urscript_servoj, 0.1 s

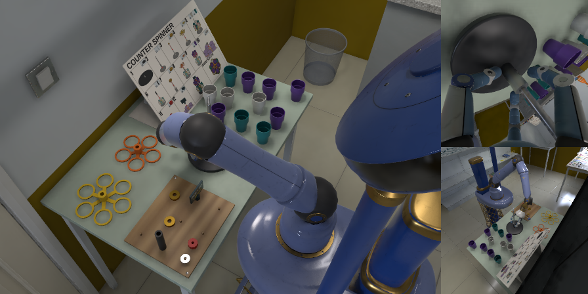R joints -30 45 -39 111 -18 40 115, 464 -158 58, -13 -61 -78, -17 -77 62, 50, tips 0 -33 147, 28 16 146, -28 16 146. Torso joints 528. Base. Camera -27 550 1156, 33 -51 -79, -86 -51 -2
servoj([-0.5181, 0.7857, -0.6766, 1.9315, -0.3091, 0.7014, 2.0054])
rq_move(165)
set_thumb([0.000, -0.033, 0.147])
set_index([0.028, 0.016, 0.146])
set_middle([-0.028, 0.016, 0.146])
set_torso([0.528])
set_base([0.000, 0.000, 0.0000])

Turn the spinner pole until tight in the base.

servoj([-0.5176, 0.7824, -0.6766, 1.9332, -0.3093, 0.6992, 2.0040])
rq_move(167)
set_thumb([0.000, -0.032, 0.147])
set_index([0.027, 0.016, 0.146])
set_middle([-0.028, 0.017, 0.146])
set_base([0.000, 0.000, 0.0001])
